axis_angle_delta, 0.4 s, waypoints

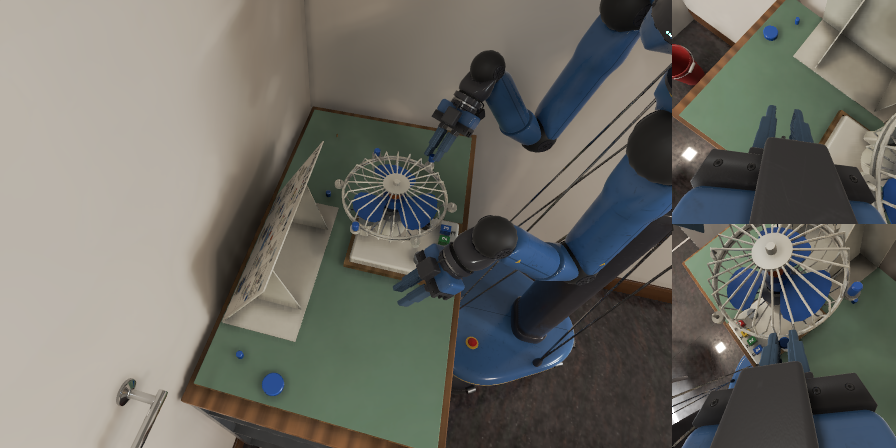R 402 17 1071, 33 57 -75, 87 -50 0, 15. L 409 385 1025, 57 29 -77, 45 -89 0, 23. Base. Camera 453 770 1806, 14 -55 -82, -97 -26 0

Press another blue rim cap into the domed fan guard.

right position: 0.1 0.0 -1.1; gripper: 0.0
left position: 0.0 0.0 0.0; rotation: -0.41 -0.16 -0.90 0.4
base: 0.0 0.0 0.0
